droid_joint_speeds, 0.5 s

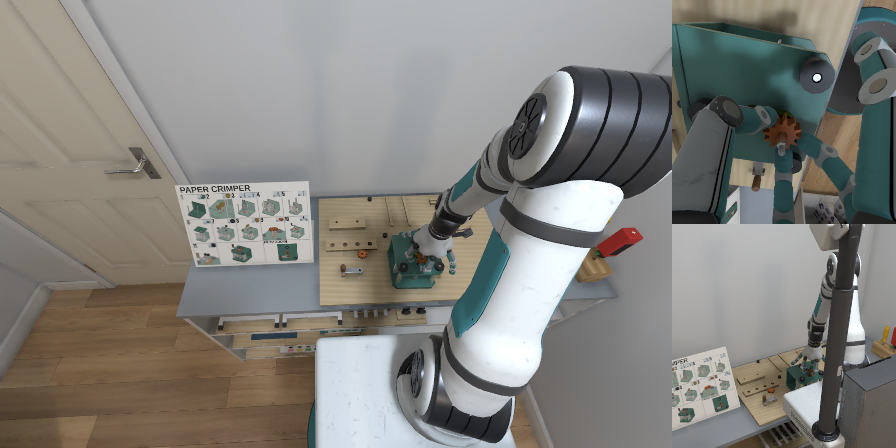R joints 17 20 133 7 26 -158, 422 -97 156, 2 5 -100, -70 71 3, 28, tips 0 -24 146, 89 -29 145, 12 17 145, -13 16 145, -95 -31 143. Torso joints 768. Base. Camera 15 183 905, 59 -3 -81, -5 -100 0

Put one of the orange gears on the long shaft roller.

[0.00, 0.03, 0.00, 0.01, -0.02, -0.01, 0.92, 0.000, 0.000, 0.000, 0.000, 0.000, 0.000, 0.001, 0.002, 0.002, -0.003, 0.001, 0.001, 0.000, 0.000, 0.000, 0.000, 0.000, 0.000, 0.000]
